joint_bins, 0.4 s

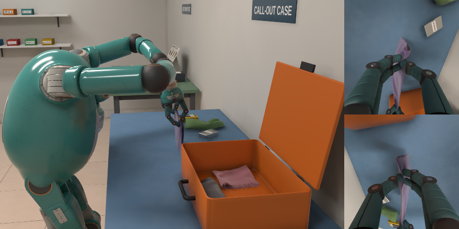R joints 98 49 -74 112 -101 87 84, 465 -72 969, 25 -1 -97, -97 0 -25, 0, tips 0 -5 146, 12 8 147, -12 10 147. L joints 105 59 -85 116 -97 76 82, 468 118 970, 26 0 -97, 97 1 26, 0, tips 0 4 145, 12 -7 147, -12 -7 146. Torso joints 465. Base. Camera 233 -1542 1419, 13 95 -27, 99 -14 -1

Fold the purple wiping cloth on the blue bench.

126 125 121 118 96 117 124 0 128 128 128 128 128 128 128 128 128 127 124 119 117 98 114 129 0 128 128 128 128 128 128 128 128 128 127 128 128 128
